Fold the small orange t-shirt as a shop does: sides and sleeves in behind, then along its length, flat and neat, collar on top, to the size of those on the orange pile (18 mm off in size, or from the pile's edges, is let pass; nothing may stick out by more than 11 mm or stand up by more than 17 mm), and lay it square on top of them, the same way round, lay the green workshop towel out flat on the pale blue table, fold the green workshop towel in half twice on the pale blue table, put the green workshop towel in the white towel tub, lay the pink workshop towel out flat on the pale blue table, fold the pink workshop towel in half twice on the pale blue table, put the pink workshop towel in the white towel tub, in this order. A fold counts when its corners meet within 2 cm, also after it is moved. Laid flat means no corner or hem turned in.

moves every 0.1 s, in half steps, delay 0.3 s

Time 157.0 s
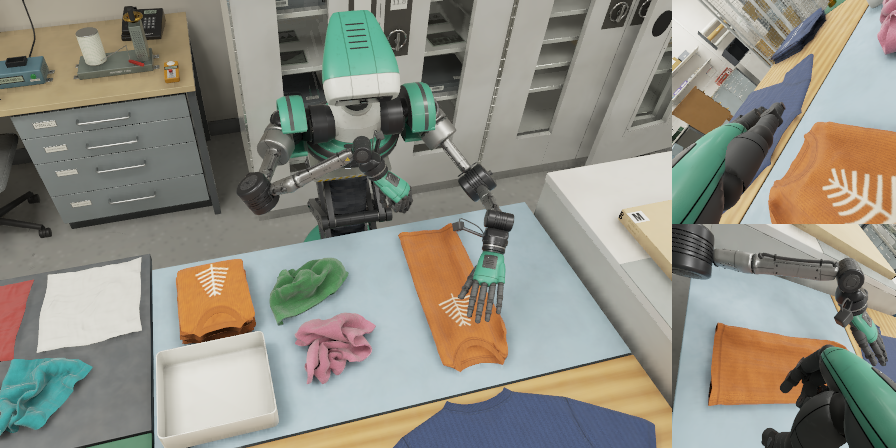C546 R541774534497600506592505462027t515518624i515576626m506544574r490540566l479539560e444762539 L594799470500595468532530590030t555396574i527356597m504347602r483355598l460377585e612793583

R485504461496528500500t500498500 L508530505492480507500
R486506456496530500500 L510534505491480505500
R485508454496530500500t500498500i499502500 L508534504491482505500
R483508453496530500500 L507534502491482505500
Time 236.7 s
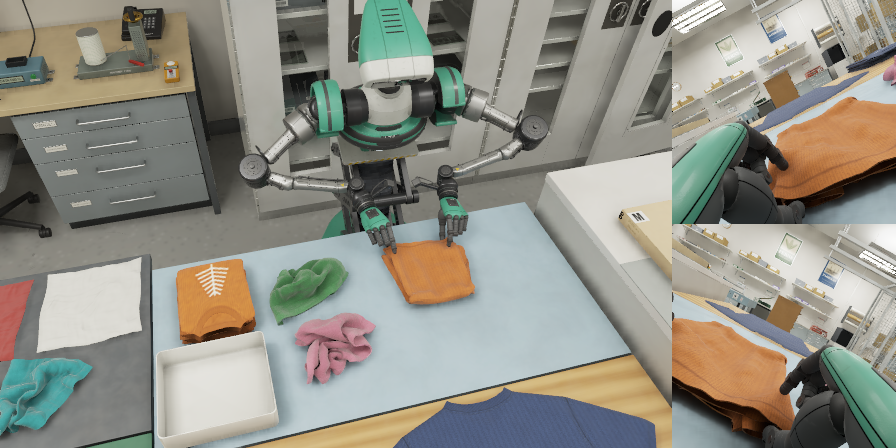C546 R542813532537577449519440422023t515521624i515573625m507543574r490540566l478539559e435786590 L583813540489577438481560578022t515479624i515427626m506457574r490460566l479461559e660775625

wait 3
L500502500
hold
hold
Ri500499500 Lt500501500i500502499
Rt501510498i501490498m500500499r500500499l500500499 Lt501488498i501515497m500500498r500500499l500500499
Rt500502500i500498500m500500501r500501500l501500500 Lt502475493i503527492m500500497r500500497l501500497
Rt500506499i500494499m499500500 Lt504465487i505533486m500500497
Rt501516496i502484496m500500498r500500498l500501498 Lt502480493i503518493m500500497r500500497l501499497
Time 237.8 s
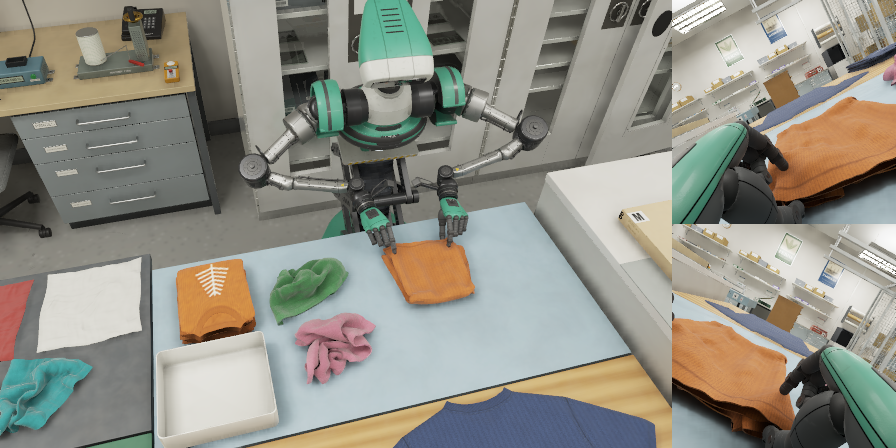C546 R542814532537577449518440422019t515523624i516570625m507543574r490540566l478539559e435786590 L583814540490578438481560578017t515476624i515432625m506457574r490460566l478461559e660775625

Rt502524493i503476492m500500497r500500497l501500497 Lt501492498i501507498m500500497r500500497
Rt503528489i504474488m500500497r500500497l501500497 Lt500500501i500501501m500500497r500500497l500500498
Rt501516494i502485494m500500497r500500497l501501498 Lt499505502i499496502m500500497r500500497l500500498
Rt502520492i503481492m500500497r500500497l500500498 Lt499503502i499498502m500500497l500500498
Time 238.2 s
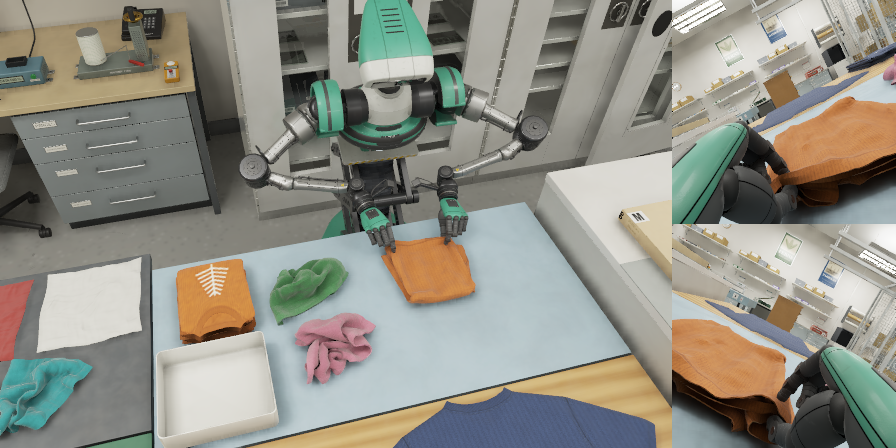C546 R542813532537577449518440422000t516538621i517555622m506543572r490540564l479539557e435786590 L583814539490577438481560578000t516461621i517446622m507457570r490460562l479460556e660775624

Rm500500497r500500497l500500498 Lt499503502i499498502m500500497r500499498l500499498
Rt503526488i505474487m500500497r500500497l500500498 Lt500497500i500503500m500499499l500499499
Rt502525489i504475488m500500497l500501498 Lt501493498i501507498m500499499r500499499
Rt503529485i505471484m500500497r500501498l500501498 Lt501488496i502512496m500499499r499499499
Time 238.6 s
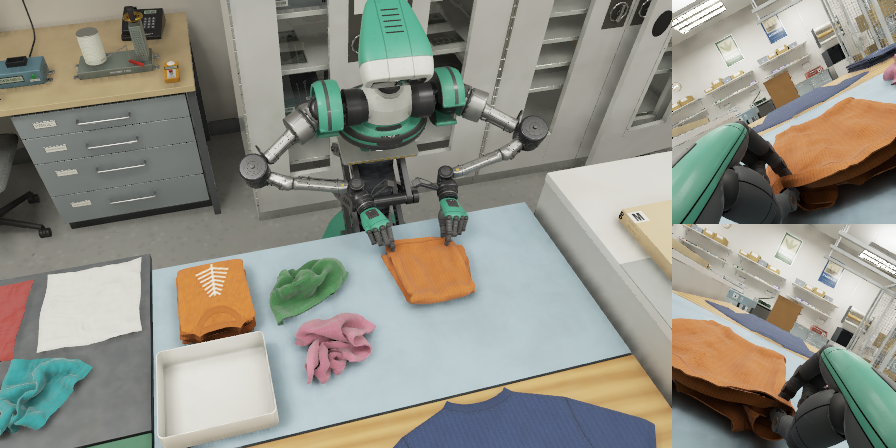C546 R542813532537577449518440422000t516539622i517555623m506543568r490540560l479539555e435786590 L583814539489577438481560578000t515465623i516443624m507457566r490460559l479460553e660775624

Rt504531484i506470482r500501498 Lt501487496i502512495m500499498l500499499
Ri506469482m500501498l500501499 Li502512495r500499499
Rr500501499l500501499 Lt501487496r500499499
Rt504532484 Li502513495r500499499l500500499
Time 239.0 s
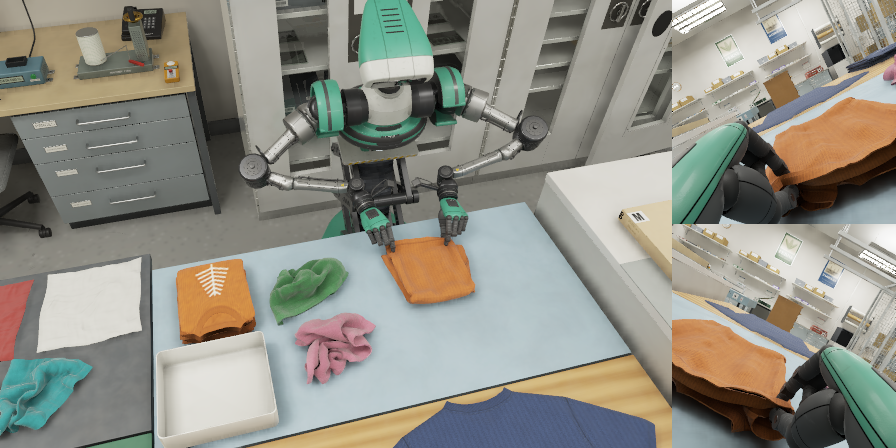C546 R542813532537577449518440422000t516539622i517555624m507544564r490541557l478541552e435786590 L583814539490577438481560578000t516461623i516446624m507455564r490458557l478458552e660775624

Rt504533483m500501499r499501499 Lt501487495m500500499
Ri507468481r499501499
Lt501486495i502514494
hold
Rt504533482 Li503514494
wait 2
R500500504504500500500 L500500504503502501500
R499500509509500501500 L496498508507502502500i501515494
R497498514514500503500 L497496514514500503500
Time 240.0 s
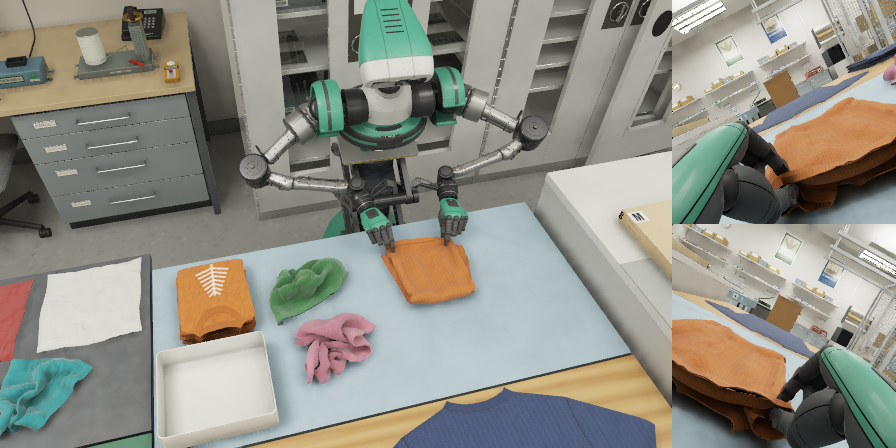C546 R542813532537577449518440422000t516539623i516555624m507545563r490542556l478542551e435786590 L583814539490577438481560578000t517461623i518446624m507455563r490457556l478458551e660775624

R495498517518500504500 L494496519518500504500
R495498521523500504500 L496498523523500504500
R494498525525500506500 L494498524525500506500e504478499
R494498525525500506500 L494496524526500507500e504476499
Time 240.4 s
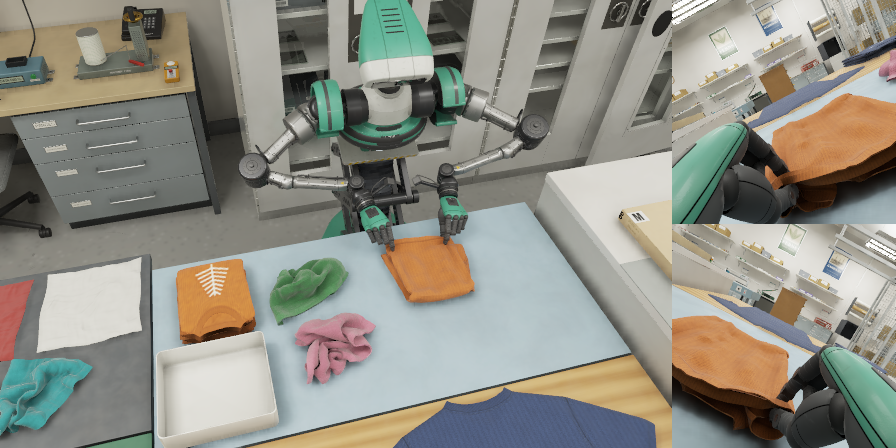C546 R541814534536582456519447417000t516539623i516555624m507545563r490542556l478542551e434784590 L582814542488582444481553582000t516461623i516446624m507455562r490457556l478458551e661773625

R494496525525498506500i507467481 L494496524526500507500
R494498525526498507500 L494498525526500507500
R494496524526500507500t504534482 L493498526525500506500
R494498525528500507500t504535481i507467480 L493498526527500505500
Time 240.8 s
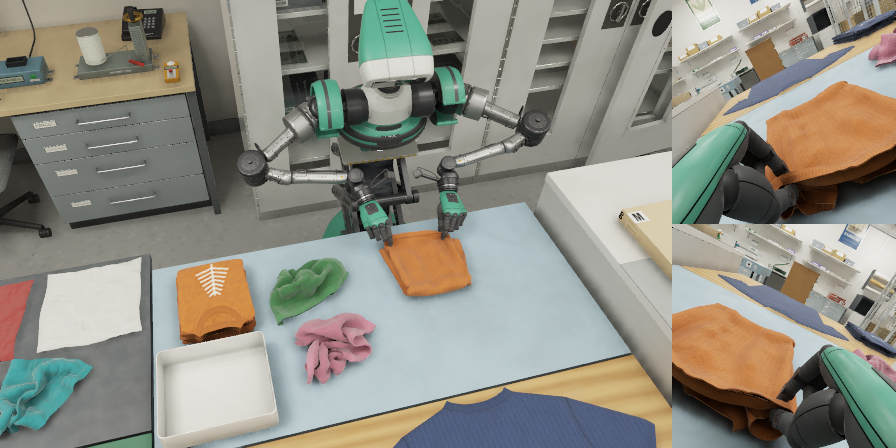C546 R540814540533590471521463410000t516539623i516554624m507545563r490542556l478542551e434781589 L581814547484590459479537590000t516461623i516446624m507455562r490457556l478458551e662769625

R494498525527500505500 L494498524527500505500
R494498524525500506500 L494498524525500506500
R495500521521500505500 L495498521522500507500t501485494
R495500517517500505500 L495498517517500505500
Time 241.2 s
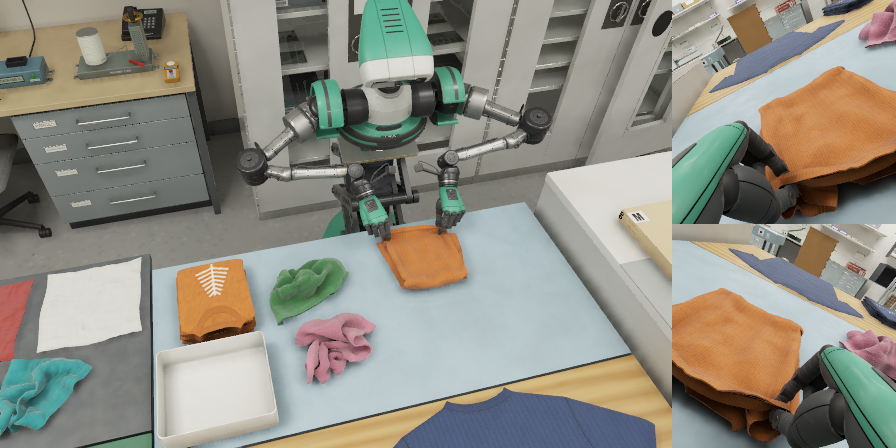C546 R539814545529595488522481404000t516538623i517554624m507545563r490542556l478542551e434779587 L580814553481595476478519596000t516461623i516446624m507455562r490457556l478458551e662767625

R498500511512500504500 L498498511512500504500
R498498505
hold
L500500500502500499500
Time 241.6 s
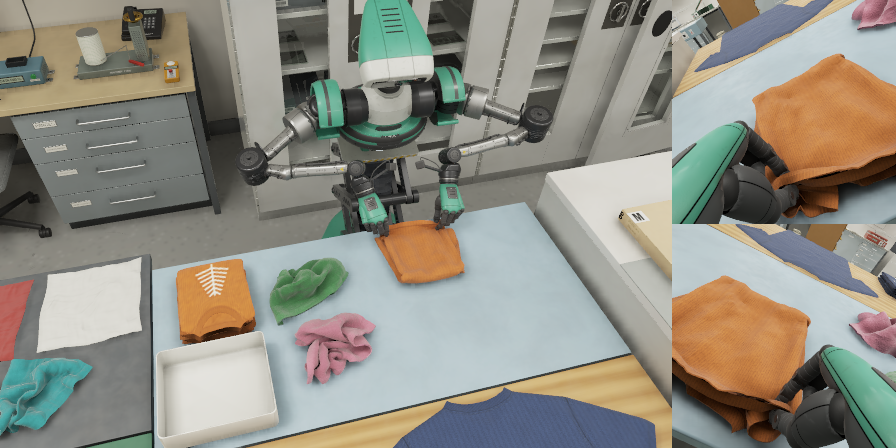C546 R538814549526597499522493403000t516538623i517553624m507545563r490542556l478542551e435778586 L579814557477597488477507597000t516461623i516446624m507455562r490457556l478458551e662766625

R501500502
hold
hold
hold
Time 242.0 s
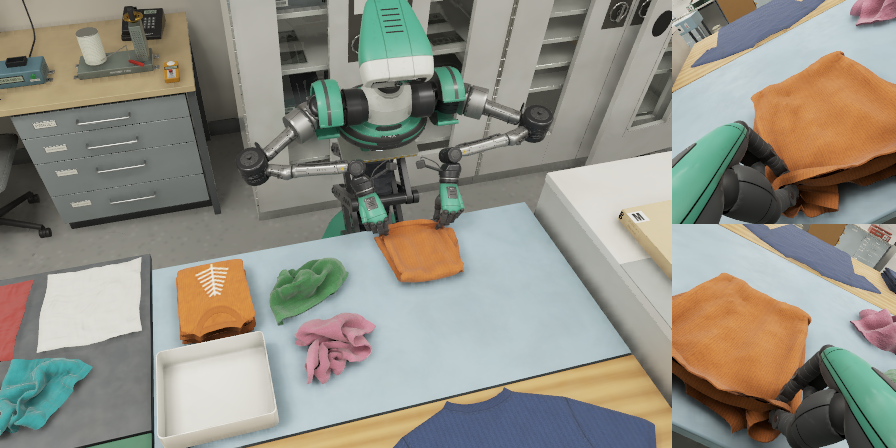C546 R538814549525597500522494403000t516538623i517553624m507545563r490542556l478542551e435778586 L579814557477597490477505597000t516461623i516446624m507455562r490457556l478458551e662765624

hold
R500490500 L500490500
R501480497 L499480498497500499500
R500466496497498499500e499482492 L500466496496500500500e502482499
R502456493 L500458496496500500500e502478499
R502448489497500499500 L501448491496500500500e502478499
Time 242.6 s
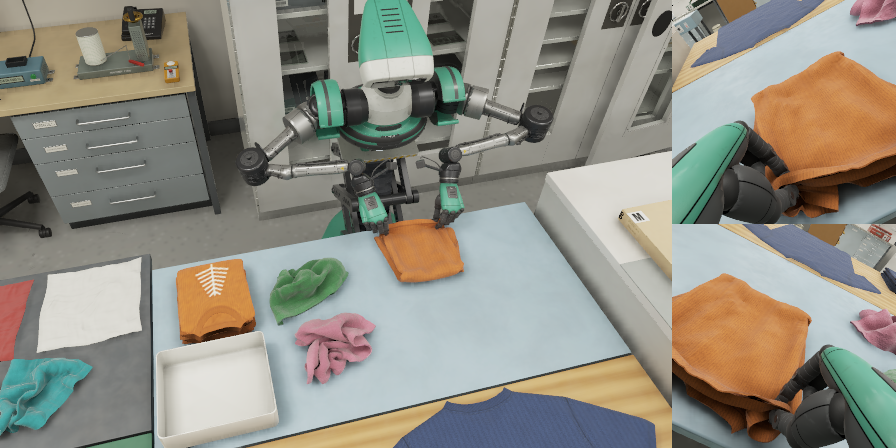C546 R538812549526597500523494403000t516538623i517553624m507545563r490542556l478542551e435777585 L579812557477597489477506597000t516461623i516446624m507455562r490457556l478458551e662765624

R503444486496500500500 L502444489496500500500e499478496
R503446486 L503446486
R504446482 L504446482497500499500
R506444476499500498500 L504444477
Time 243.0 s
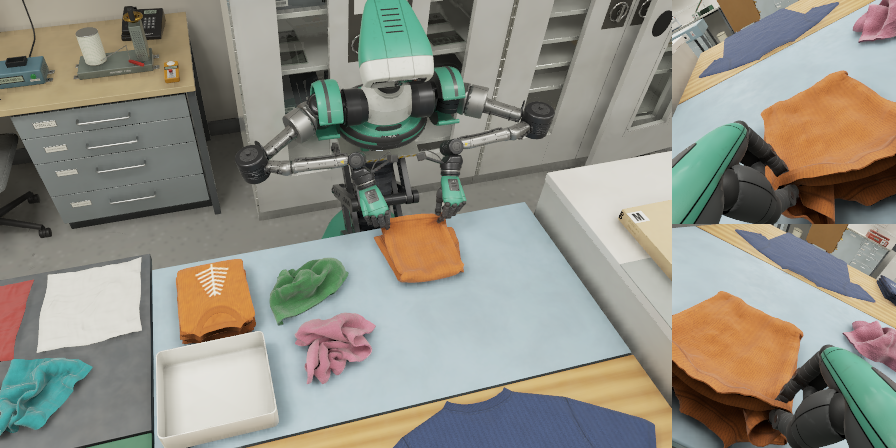C546 R538802547526596498523492403000t516538623i517553624m507545563r490542556l478542551e436773583 L579802555478596486477509597000t516461623i516446624m507455562r490457556l478458551e662760624

R507446474 L506446475
R509448471 L508448469
R507452468 L509450467
R508454463 L510454464
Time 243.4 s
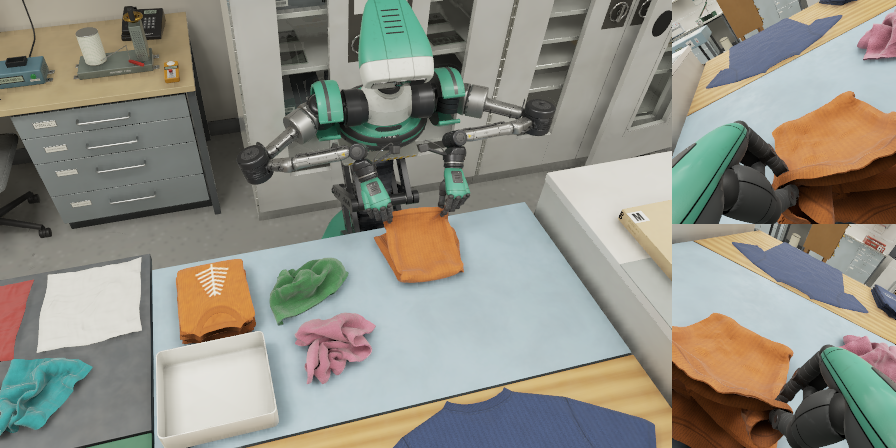C546 R539792543527596497523491403000t516538623i517553624m507545563r490542556l478542551e438771580 L580792551478596485477510597000t516461623i516446624m507455562r490457556l478458551e661757622

R510456462 L510456462
R511460460 L509460460498500501500e491482486
R511464460 L510462458
R511466455 L511464455
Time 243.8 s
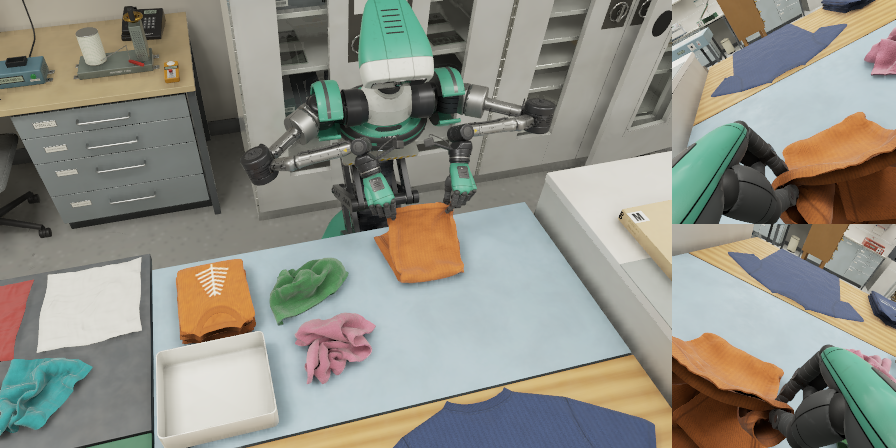C546 R541783536527596497523491403000t516538623i517553624m507545563r490542556l478542551e443768575 L582783544479597485478510597000t516461623i516446624m507455562r490457556l478458551e660754619

R511468453 L511468455
R511470453 L511472455
R510476458 L510476458
R509484467 L509482467
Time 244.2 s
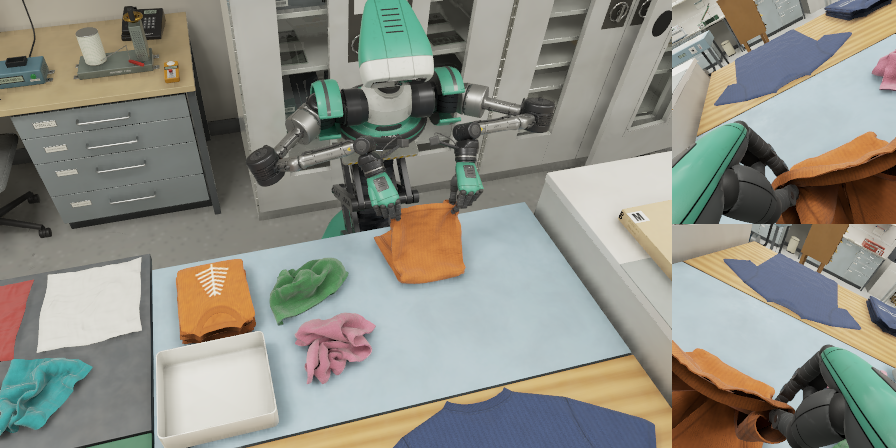C546 R543776527526596497523491403000t516538623i517553624m507545563r490542556l478542551e448766572 L584775535478596484478511597000t516461623i516446624m507455562r490457556l478458551e657751616

R506488476 L508486476
R504492488 L504492488
L500496496
hold
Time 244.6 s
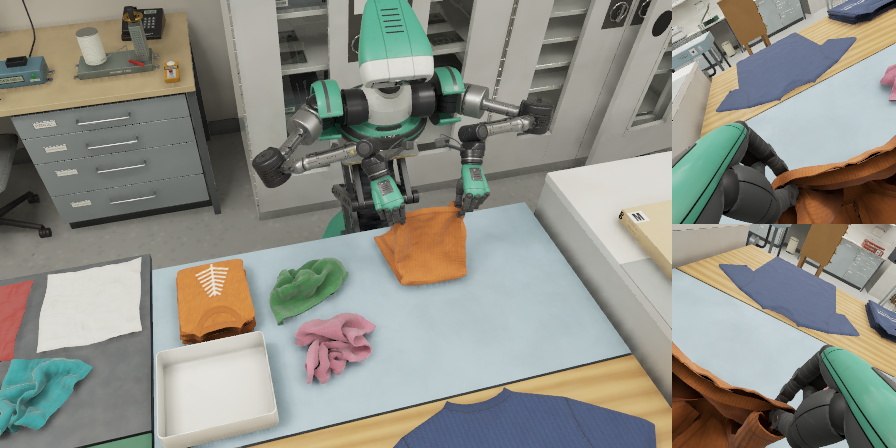C546 R545772519526596497523491403000t516538623i517553624m507545563r490542556l478542551e453765569 L586772528478596485477510597000t516461623i516446624m507455562r490457556l478458551e655750613

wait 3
R498500501
hold
hold
R500500500
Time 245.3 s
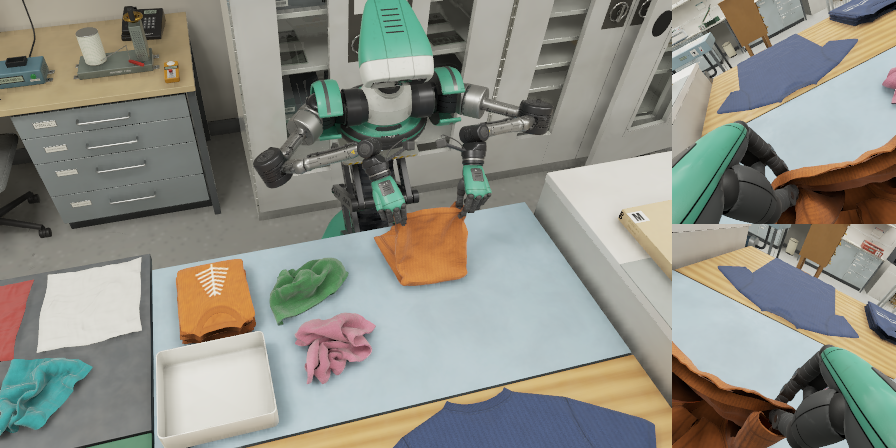C546 R545772519527596497523491403000t516538623i517553624m507545563r490542556l478542551e453765569 L586771527478596484477511597000t516461623i516446624m507455562r490457556l478458551e655750612

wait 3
B503500500
B510500500
B519500500
B526500500
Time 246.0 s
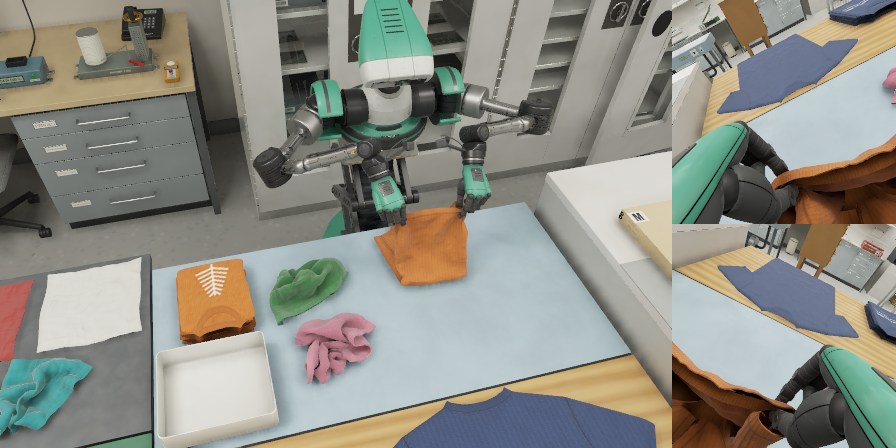C546 R545772519527596497523491403000t516538623i517553624m507545563r490542556l478542551e453765569 L586771527478596484477511597000t516461623i516446624m507455562r490457556l478458551e655750612

B531500500
B533500499
B533500499
B529500500
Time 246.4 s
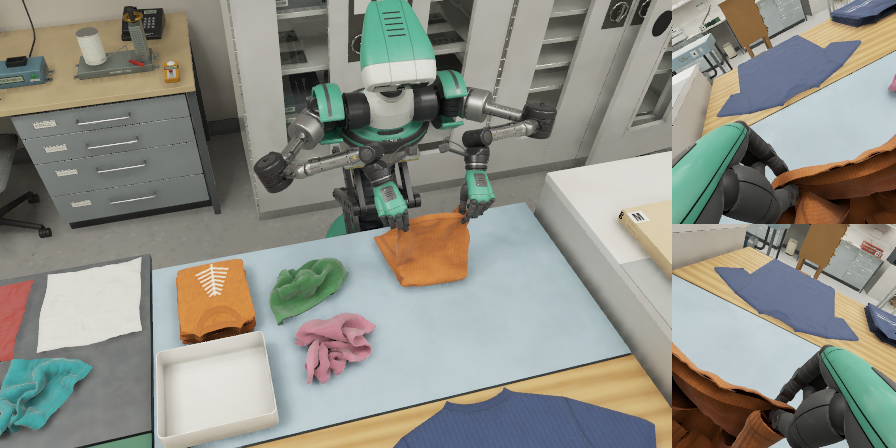C546 R547772509527596497523491403000t516538623i517553624m507545563r490542556l478542551e455765560 L588772518478596484477511597000t516461623i516446624m507455562r490457556l478458551e657750603

B523500500
B516500500
L500496504500500500500
hold
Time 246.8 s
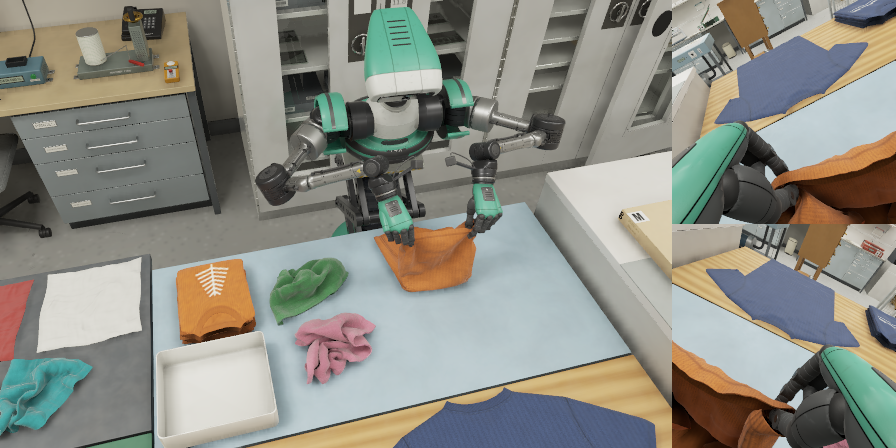C546 R549772497527596497523491403000t516538623i517553624m507545563r490542556l478542551e457765548 L590772506478596485477510597000t516461623i516446624m507455562r490457556l478458551e659750591

hold
hold
hold
hold
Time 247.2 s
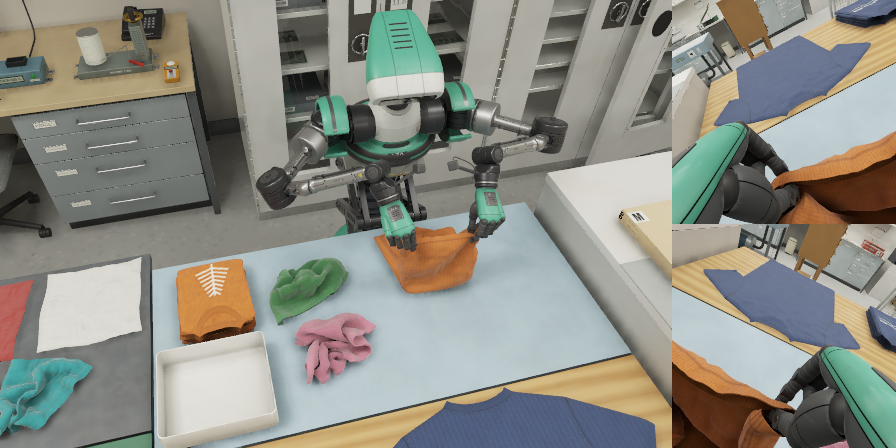C546 R549772496527596497523491403000t516538623i517553624m507545563r490542556l478542551e457765546 L590771505478596485478510597000t516461623i516446624m507455562r490457556l478458551e659750589

hold
R502500495 L502500495
R505502485 L505504485
R511508472503500501500 L510510471503500501500
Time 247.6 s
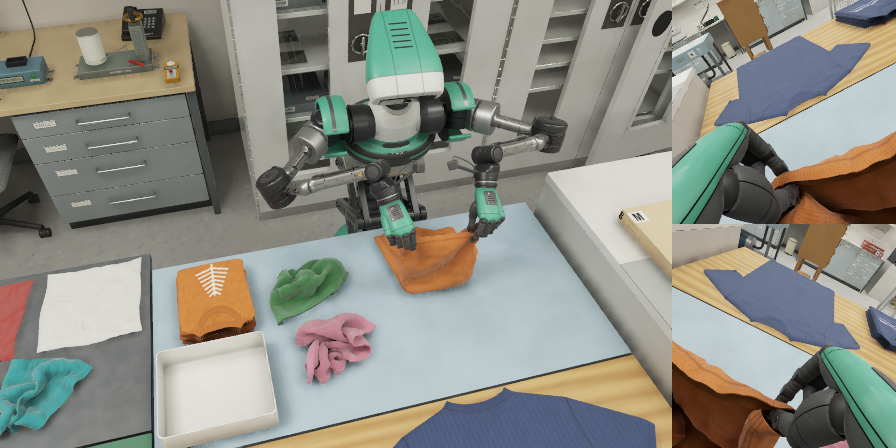C546 R549772496527596497523491403000t516538623i517553624m507545563r490542556l478542551e457765546 L590772504478596485478510597000t516461623i516446624m507455562r490457556l478458551e659750589

R514512463 L513514461504500500500
R516516456503500501500 L516518456504500500500
R515520454503500501500 L517520453503500501500
R514522452 L516522451503500501500
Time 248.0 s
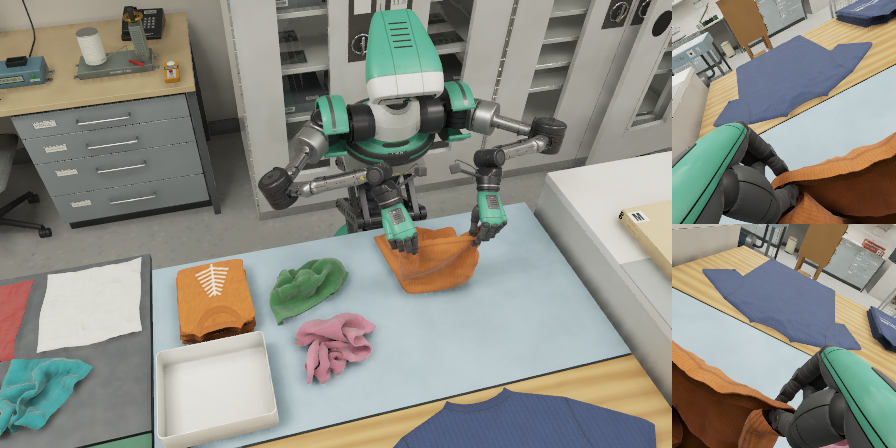C546 R551773491526597498523492403000t516538623i517553624m507545563r490542556l478542551e460765545 L592773499478597486478509597000t516461623i516446624m507455562r490457556l478458551e658751587

R514522452503500501500 L514524452504500500500
R512522453 L514526452504498500500t502483494i503517493
R513524455502500499500 L512526453503498501500t502485495i503515494e482502481
R513528455502500499500 L513526455
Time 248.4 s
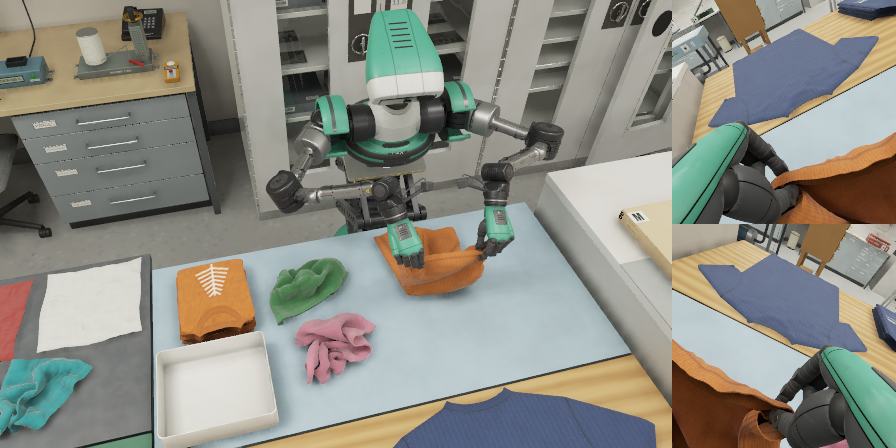C546 R554778482525597500523495403000t516538623i517553624m507545563r490542556l478542551e466766542 L595778490477597489478506597000t516461623i516446624m507455562r490457556l478458551e655753583

R511530455503500501500 L513528455501500502500t502482493i503517492
R511530455503502501500 L511530455503500501500t501483494i502516493r500499499
R511532455e528498494 L511532455t500484494i501516493
R509534456502500499500 L510534458502500499500t501480492i501520491
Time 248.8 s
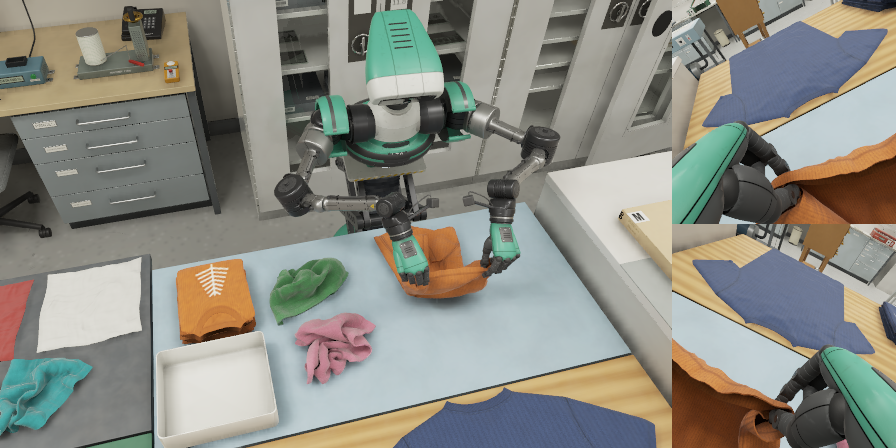C546 R557783472525597503523497403000t516538623i517553624m507545563r490542556l478542551e472767540 L598783480476597491477504597000t517461624i518446625m507455562r490457556l478458551e651754579

R508534459502500499500 L511536460502500499500t500484494i500516493
R511538460 L511536460503500501500t502482493i503518492
R511538460503500501500 L510538458t502483493i503517493
R511538460 L511536460t501484494
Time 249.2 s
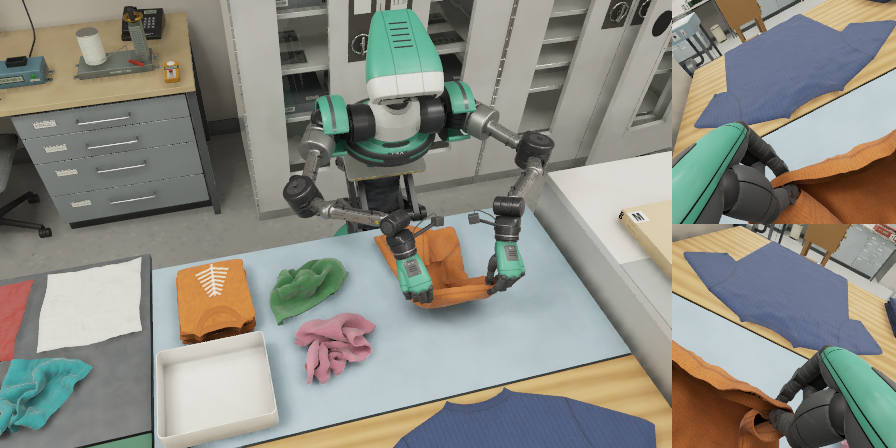C546 R559790464524597505523499403000t516538623i517553624m507545563r490542556l478542551e479767539 L600790472476597493478501597000t515461624i516446625m507455562r490456556l478458551e645757574

R510536462 L510538462t501482493i499518492
R510538462 L510538464t503482493
R508540463 L508538463t503483494i503517493
R510542464 L508542465
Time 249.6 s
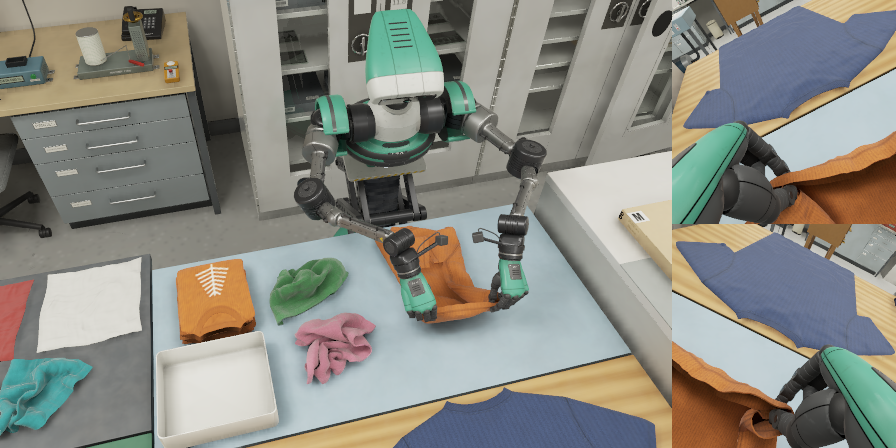C546 R561798456524597506523501403000t516538623i517553624m507545563r490542556l478542551e487768538 L602798464475597494477500597000t513461624i516446625m507455562r490456556l478458551e639760570

R508542465 L508542465
R510538469 L508540469
R507534472 L507534472t504479491i504521490
R505528479 L505526479t504480492i504520491
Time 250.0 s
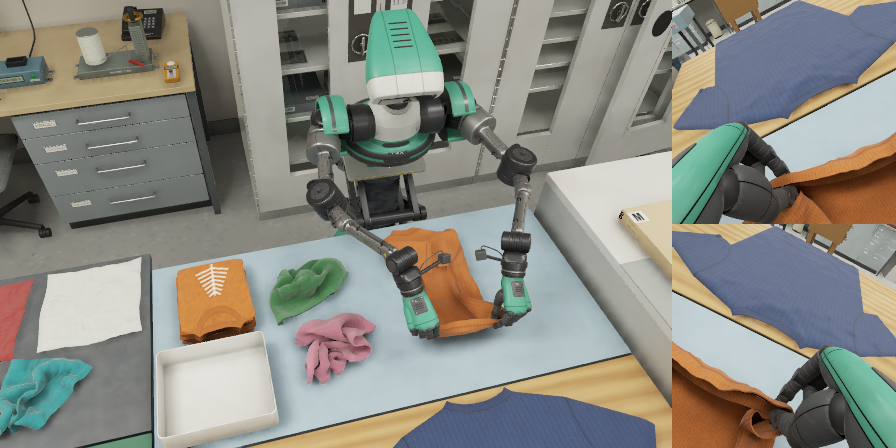C546 R563807448524597506523501403000t516538623i517553624m507545563r490542556l478542551e496769538 L603806456475597494477500597000t513461624i516446625m507455562r490456556l478458551e631763566

R503522486 L503520486t503483494i503517493
R502510493 L504512492
R501502497 Lt503483493
Lt502482493i501518492
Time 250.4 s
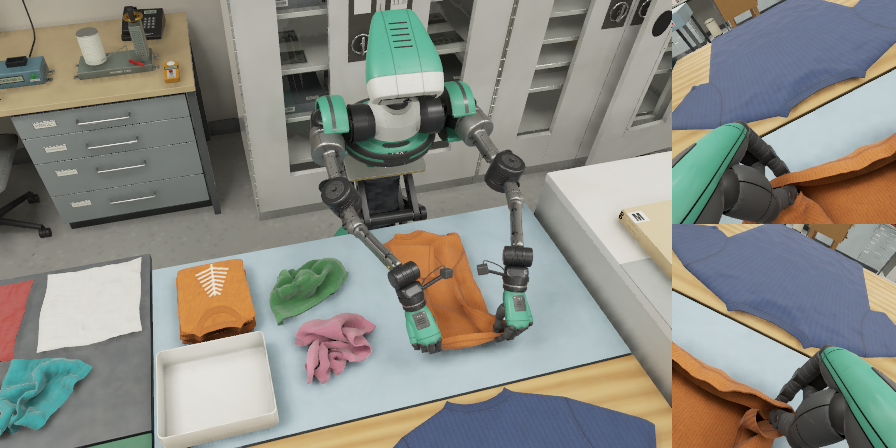C546 R564813444524597506523501403000t516538623i517553624m507545563r490542556l478542551e506767539 L605813452475597494477500597000t514461624i517446625m507455562r490456556l478458551e623765563

hold
hold
Li495513494
Li494511495
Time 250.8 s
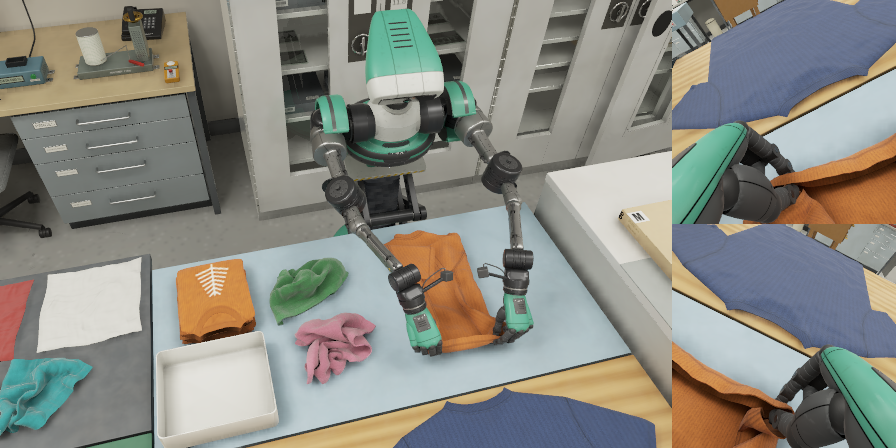C546 R564813443524597506523500403000t516538623i517553624m507545563r490542556l478542551e507767539 L605813451475597494477500597000t514459624i525450625m507455562r490456556l478458551e622765563

L501496502
Li496512494
Li499514493
hold
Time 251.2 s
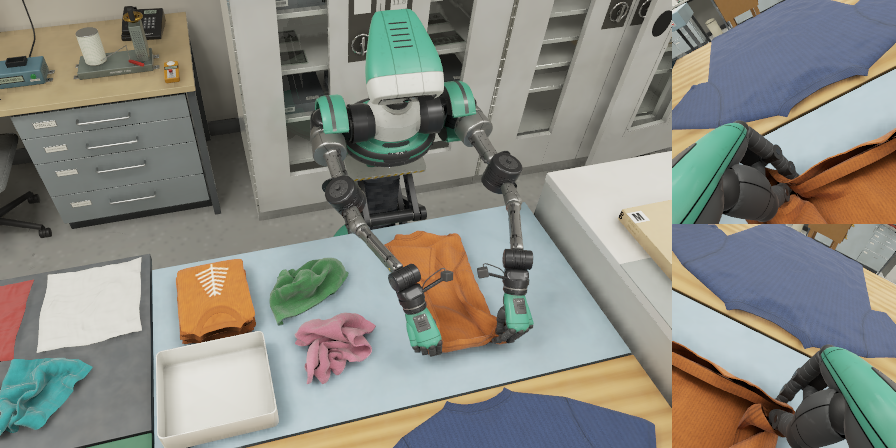C546 R564813443524597506523500403000t516538623i517553624m507545563r490542556l478542551e507767539 L605813451476597494477500597000t508455622i521450625m507455562r490456556l478458551e622765563

hold
hold
hold
hold
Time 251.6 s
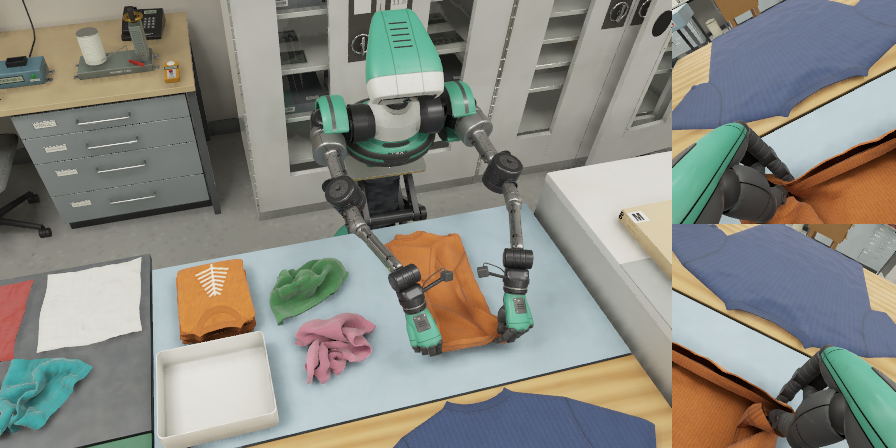C546 R564813443524597506523500403000t516538623i517553624m507545563r490542556l478542551e507767539 L605813451476597494477500597000t505455621i517450625m507455562r490456556l478458551e622765563

hold
Rt504536481
Rt503530486i505473485m500500502r500500501l500500501 L500500500t511491498i502511495m500501502r500501501l501500501
R500500500499500498500t501512496i502491496m500500504r500499504l500499503 Lt510503501i499499499m500501507r500502505l501503503
Rt499499500i499503500m500497507r500498508l500499505 L500502500499500498500t510507503i499495501r500501506l501502505
R498500501497500499500t499490501i498512501m500499506r500499505l501498506 Lt510514503i497487501m499500506r500502508l500501507
Rt499494501i498507501l501499505 Lt511509503i498491502m499500506l500500505
Rt500491501i499509501m500500502r500500502l501499503 L501500502t504510501i498490500m500501504l500500503
Rt500490500i499510500m500500502r500499503 L499500503497498499500t500510500i499490500m500500502r500500501
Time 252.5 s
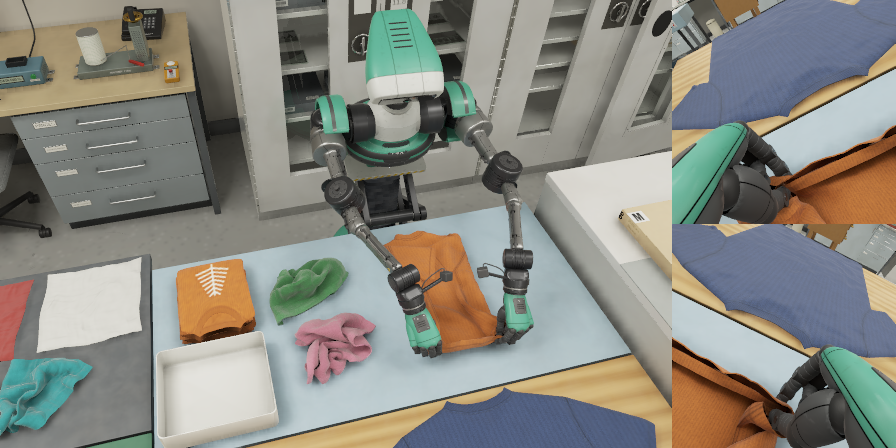C546 R564813443525597505523499403000t515536624i516558625m507543569r490541563l478540556e506768539 L605813451476597494477501597000t513463624i516443625m507456570r490459562l479461556e622765563

Rt500490500i500510500m500500502r500500502 L501500502t499511500i500489500r500500501
Ri500506500m499500502r500500501 L500498500500500500500t498507500i500493500
Rm499500502r500500501
R500500500t500499500
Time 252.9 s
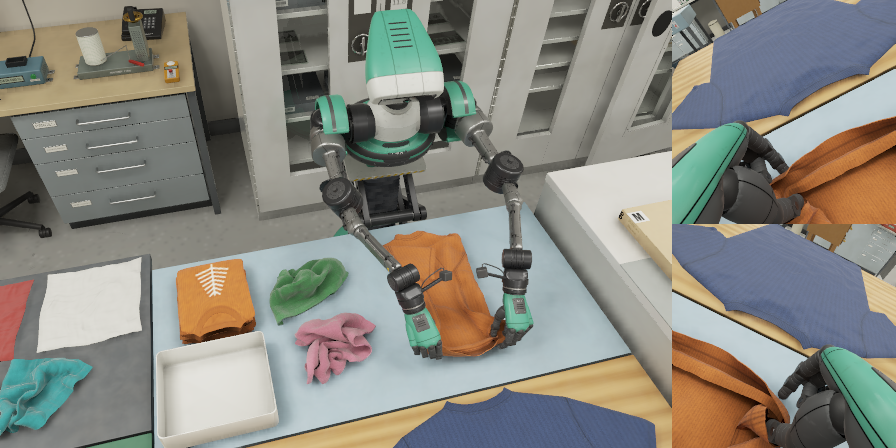C546 R564813443525597504523499403019t515523624i515571625m507544572r490540565l479539559e505768539 L605814451477597492476502597017t516476625i515431626m506456574r490460566l478461559e624766563

Rm500500501
hold
hold
R501488497497502499500t500499500i500501500 L499488498497500499500t500501500i500499500
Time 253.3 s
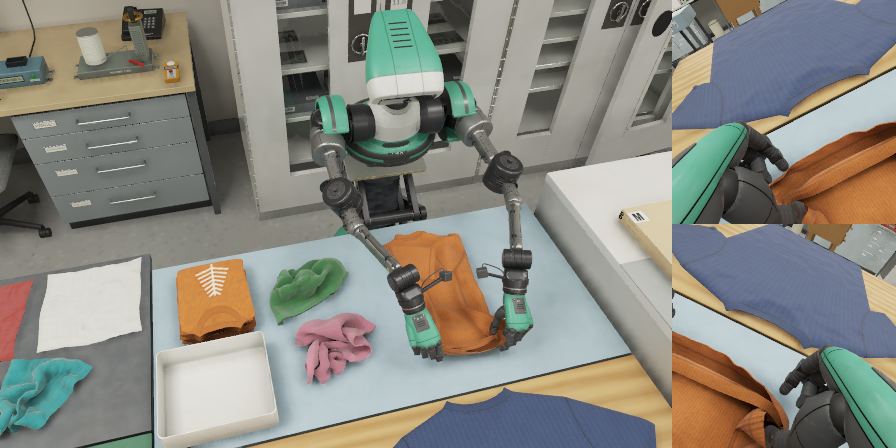C546 R564813443525597505523499403022t515521624i515573625m506543574r490540566l479539559e505768539 L605813451477597493477501597022t515479625i515428626m506456574r490460566l478461559e623766563

R500476496493502498500t500498500i500502500 L500476496495500498500
R502460493490500497500 L502460495491500499500t500502500i500498500
R500452494489500498500t500498500i499502500 L502452495489500500500
R501446497490500497500i500501500 L503448497489500500500t500502500i500498500e524478506
R497446499493500498500 L504450499493502498500
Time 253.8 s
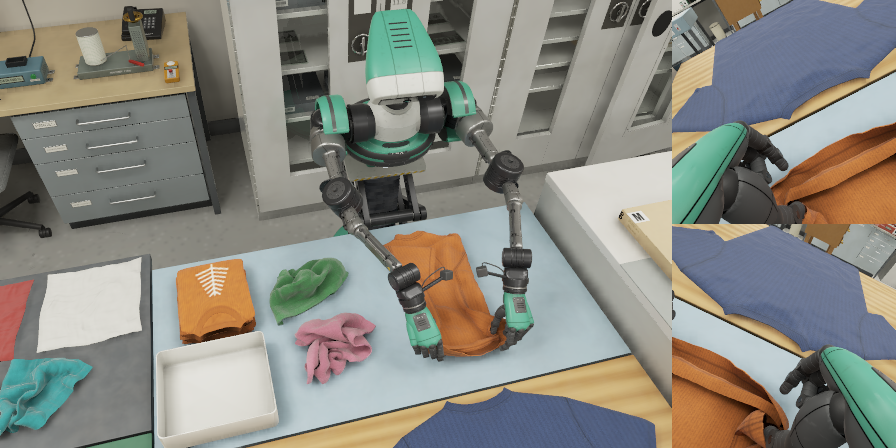C546 R564810442525597502522496403024t515520624i515574625m506543574r490540566l479539559e503768539 L605811450478597491477504597023t515479625i515427626m506456574r490460566l478461559e624764563

R492448503 L505454502
R487450505500500500500 L505456507500500500500
R480454509 L505458509
R477454513503500501500e466482495 L508456510503500501500
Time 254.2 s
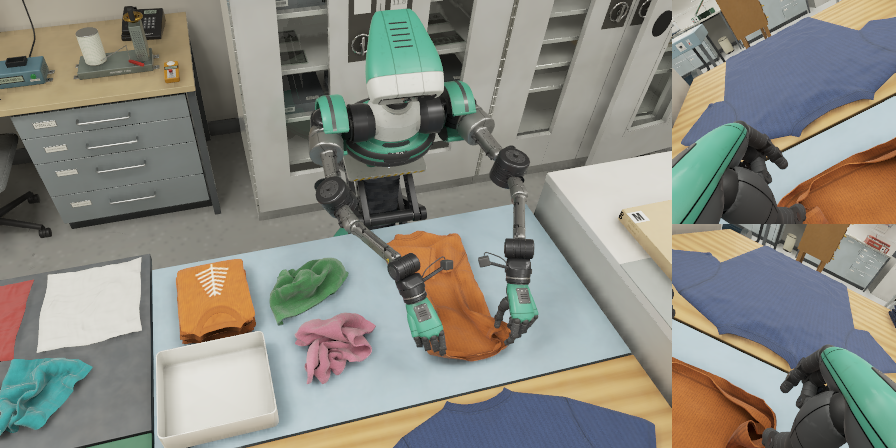C546 R564800441527596496522490403026t515519624i515575626m506543574r490540566l479539559e499766538 L606801450478596485478510597026t515481625i515425626m506456574r490460566l478461559e628760564

R468456516 L509458514
R462456518 L511462517
R456458520502500499500 L512464521502500499500
R451460524 L513466525
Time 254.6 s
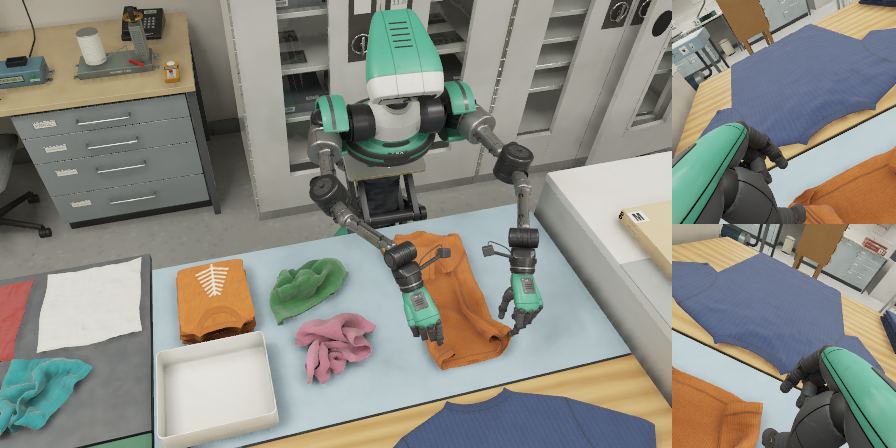C546 R560791443526596497522491403026t515518624i515575626m506543574r490540566l479539559e493763537 L607792451478597486477509597026t515481625i515424626m506456574r490460566l478461559e630757565

R445464529504500500500 L514470527503500501500
R440466533 L515472529
R433470538 L517478534503500501500e536488523
R429474539503498501500 L516480537
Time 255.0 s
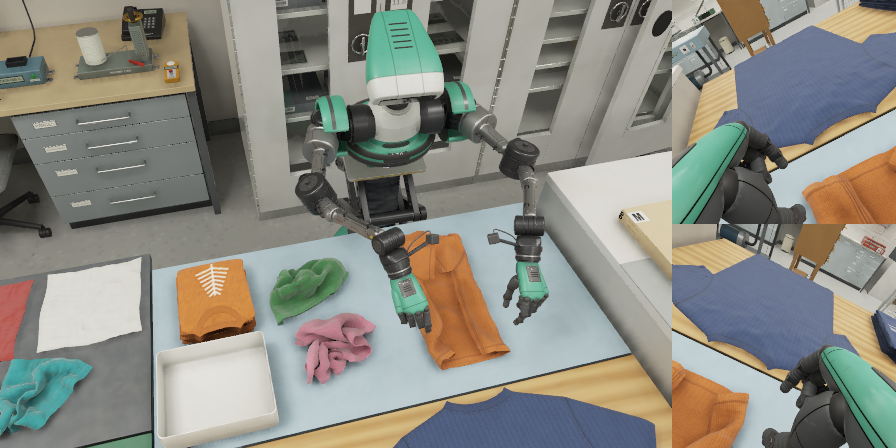C546 R551783448526596497522491403026t515518624i515575626m506543574r490540566l479539559e481762538 L610786455478597487477508597026t515481625i515424626m506456574r490460566l478461559e636755568

R430478541 L515486539
R435482539 L514492538503500501500
R446488533 L513496529
R460492523 L508496523
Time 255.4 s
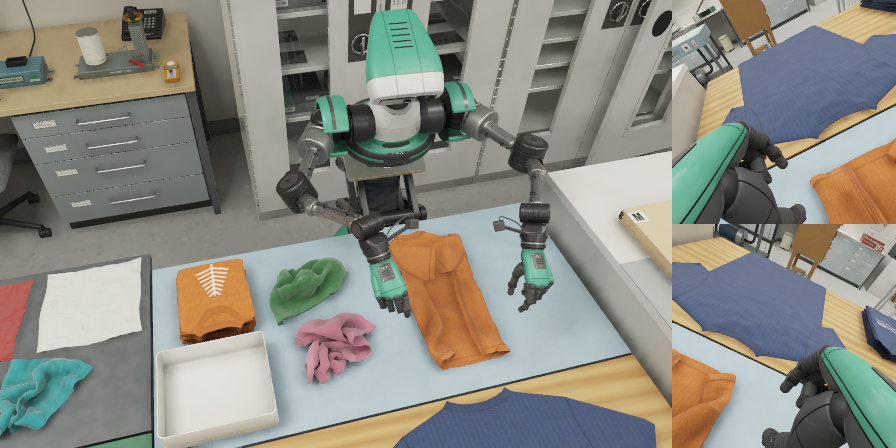C546 R538777455526597499522493403026t515518624i515575625m506543574r490540566l479539559e467763542 L613781462478597488477507597026t515481625i515424626m506456574r490460566l478461559e643754573

R478498515 L505498513
L502500506
hold
hold
